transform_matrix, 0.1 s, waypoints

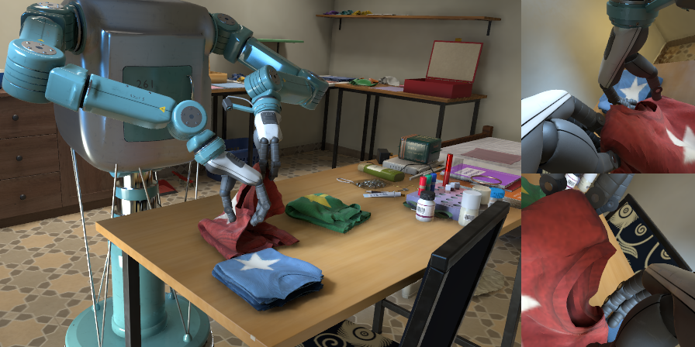R 556 -51 79, 4 4 -100, 76 64 5, 30, tips 15 24 125, 21 69 126, 4 70 125. L 499 55 138, 8 -4 -100, -88 47 -9, 0, tips 13 -46 122, 24 -52 124, 4 -56 125. Base. Camera 1267 -648 440, -71 64 -28, 66 75 4
right matrix: -0.645 0.764 0.036 0.556 0.764 0.644 0.035 -0.051 0.004 0.050 -0.999 0.079; gripper: 0.030; thumb: 0.015 0.024 0.125; index: 0.021 0.069 0.126; middle: 0.004 0.070 0.125
left matrix: -0.467 -0.881 0.079 0.499 -0.884 0.465 -0.043 0.055 0.001 -0.090 -0.996 0.138; gripper: 0.000; thumb: 0.013 -0.046 0.122; index: 0.024 -0.052 0.124; middle: 0.004 -0.056 0.125
base: 0.000 0.000 0.000

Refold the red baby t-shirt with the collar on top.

right matrix: -0.645 0.764 0.035 0.556 0.764 0.644 0.035 -0.056 0.004 0.050 -0.999 0.086; gripper: 0.039; thumb: 0.015 0.018 0.125; index: 0.021 0.076 0.126; middle: 0.004 0.075 0.125
left matrix: -0.467 -0.881 0.079 0.500 -0.884 0.465 -0.043 0.055 0.001 -0.090 -0.996 0.138; thumb: 0.019 -0.069 0.110; index: 0.019 -0.035 0.116; middle: 0.004 -0.046 0.120
